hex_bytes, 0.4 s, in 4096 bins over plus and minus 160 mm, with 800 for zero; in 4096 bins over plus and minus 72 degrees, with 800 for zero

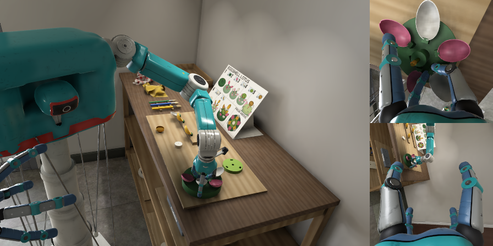R -206 340 322, 63 24 74, 76 -37 -53, 126, tips 0 -73 123, 72 0 123, 0 72 123, -72 0 123. L 123 689 771, 4 97 24, 98 1 -20, 9, tips 0 9 122, 84 0 118, 0 -13 122, -76 0 121. Base. Camera 769, 4 51 86, 100 -8 0

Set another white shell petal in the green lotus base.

8008008008008008000008008008008008008008008008008008008007FA804819800800800FFF800800800800800800800800800800800800800800800
